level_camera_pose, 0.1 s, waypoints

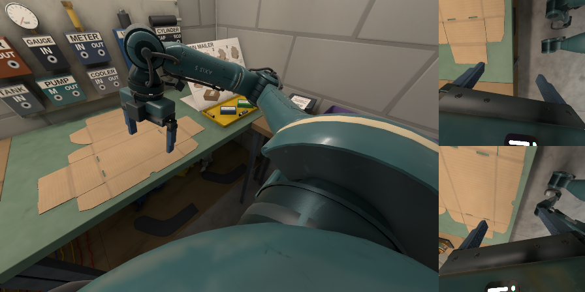R -182 254 297, -24 97 -6, 90 20 -39, 110. L -385 253 67, 5 97 24, 46 19 -87, 110. Base. Head -47 44. Camera 394, 0 69 72, 100 0 0
R454564324476597494590520461110 L404563267505597524546519413110 B500500500 E500500

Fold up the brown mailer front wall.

R454564324477597494590519461110 B542441467
